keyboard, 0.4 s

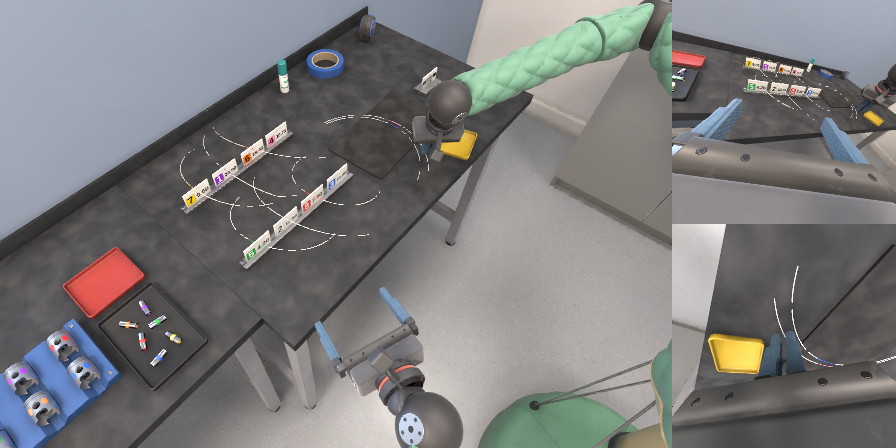R 226 792 780, -2 95 31, -100 0 -5, 7. L 25 670 288, -45 21 87, 88 -8 47, 110. Camera 826, -1 82 57, 100 1 0

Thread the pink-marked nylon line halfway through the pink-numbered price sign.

R> d2 f8 w2 q1
